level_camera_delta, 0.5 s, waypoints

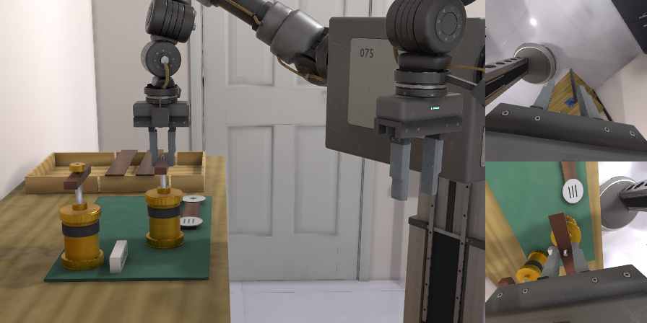R -163 295 1277, 0 100 1, 100 0 4, 23. L 223 219 794, 0 100 0, -85 0 -53, 43. Base. Camera 483, 0 23 97, 100 0 0

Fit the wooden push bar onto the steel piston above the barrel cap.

R500501501500500500516 L500500500 B500500500
